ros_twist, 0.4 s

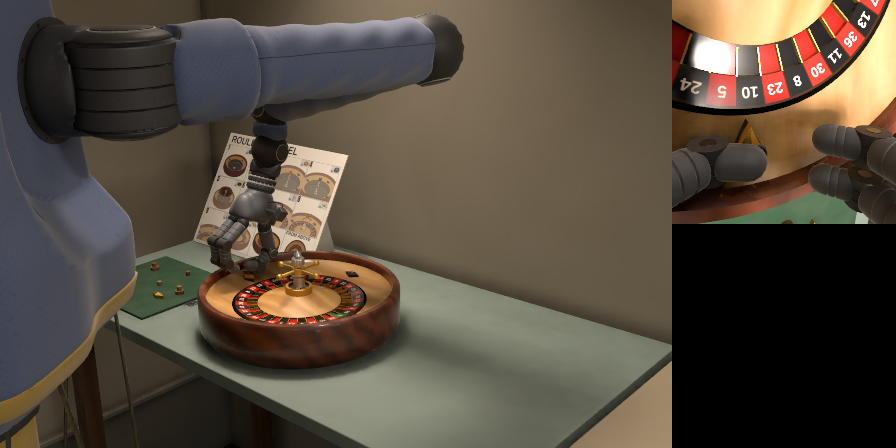R 654 -158 77, -32 20 -92, -78 49 38, 28, tips 0 -22 150, 15 28 160, -15 29 160. Base. Camera -903 -731 716, 93 22 -31, 22 -98 -3

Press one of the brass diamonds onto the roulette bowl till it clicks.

twist: {linear: {x: 0.000, y: 0.000, z: -0.001}, angular: {x: 0.00, y: 0.00, z: 0.00}}
gripper: {position: 0.048}
thumb: {thumb_x: 0.000, thumb_y: -0.022, thumb_z: 0.011}
index: {index_x: 0.000, index_y: 0.000, index_z: 0.000}
middle: {middle_x: 0.000, middle_y: 0.000, middle_z: 0.000}
cmd_vel: {linear: {x: 0.000, y: 0.000}, angular: {z: 0.000}}
